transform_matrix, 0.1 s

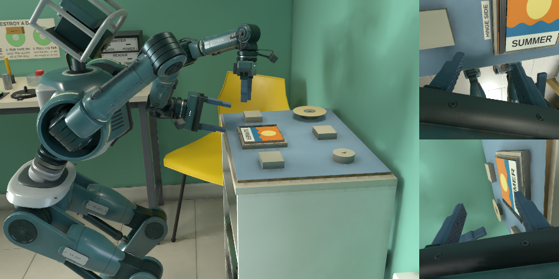R 451 -26 100, 97 -1 -24, -24 0 -97, 70. L 534 110 118, -7 -19 -98, -28 -94 20, 69. Base. Camera 371 -1278 537, 2 93 -38, 100 -4 -4
right matrix: -0.004 -0.241 0.971 0.451 -1.000 -0.003 -0.005 -0.026 0.004 -0.971 -0.240 0.100; gripper: 0.070
left matrix: 0.957 -0.281 -0.070 0.534 -0.289 -0.938 -0.192 0.110 -0.012 0.204 -0.979 0.118; gripper: 0.069
base: 0.000 0.000 0.000

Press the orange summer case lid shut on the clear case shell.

done
